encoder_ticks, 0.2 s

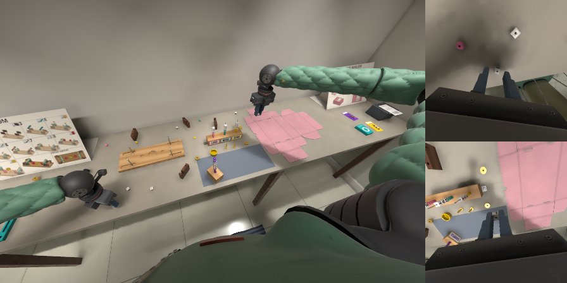R joints 93 73 -102 114 -93 81 -139, 664 -455 205, 0 0 -100, 1 -100 0, 13. L joints 82 74 -117 135 62 -68 39, 464 345 36, 0 0 -100, -47 -88 0, 31. Torso joints 722. Base. Head -17 49. Camera 135 -24 697, 62 -20 -76, -30 -95 0
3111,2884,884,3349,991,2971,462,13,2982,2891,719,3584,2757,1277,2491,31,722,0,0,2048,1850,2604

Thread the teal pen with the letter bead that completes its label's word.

3112,2884,884,3349,991,2971,463,9,2982,2890,719,3585,2755,1276,2494,31,722,0,0,2048,1850,2603
